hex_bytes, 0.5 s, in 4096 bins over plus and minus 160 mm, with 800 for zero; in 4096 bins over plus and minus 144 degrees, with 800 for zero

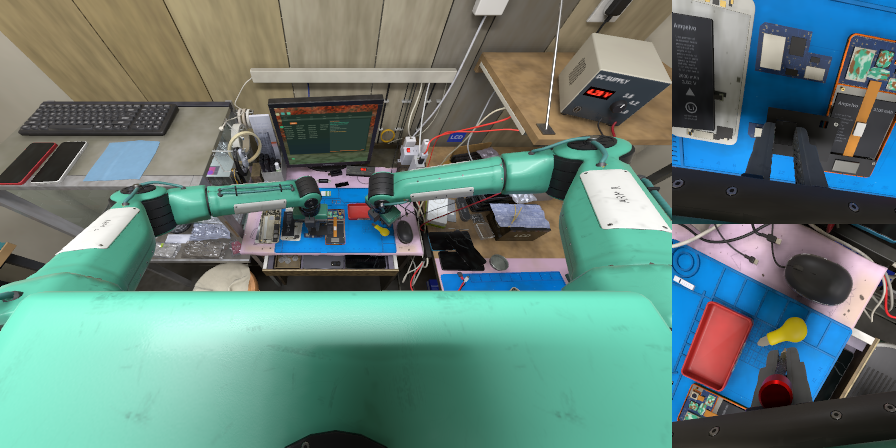R 160 659 393, 19 97 15, 59 1 -81, 6. L -84 725 399, 0 100 0, 100 0 0, 19. Base. Head 0 60. Camera 765, 0 87 49, 100 0 0

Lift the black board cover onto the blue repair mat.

91B59185C733801B0CFFE56871D8E17FF804800EAD800800800800800
